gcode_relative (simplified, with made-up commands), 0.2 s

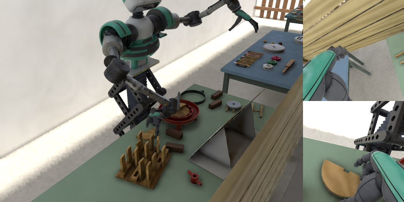R 315 -274 801, -8 -24 -97, -94 34 0, 57, tips 15 -2 124, 15 96 126, 6 43 74, -10 40 66, -22 39 60. L 485 457 1193, -1 0 -100, -94 -34 1, 96, tips 15 32 111, 21 -125 111, 4 -125 113, -12 -126 108, -30 -122 88. Base. Camera 1065 -1177 1695, -54 66 -52, 78 62 -3

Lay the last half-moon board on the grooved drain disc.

T1 G91 G1 X0.1 Y-0.4 Z-13.1 A0.2 B-0.2 C0.0 S57.4
